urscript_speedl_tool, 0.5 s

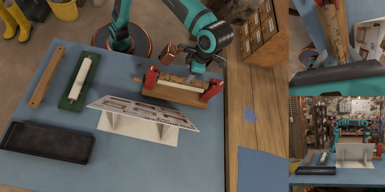R 263 584 353, 0 100 0, -19 0 -98, 64. Camera 805, 9 93 36, 99 -10 0

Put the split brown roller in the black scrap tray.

speedl(in_tool([-0.001, 0.000, 0.114, 0.00, 0.00, 0.00]), a=5)
rq_move(105)
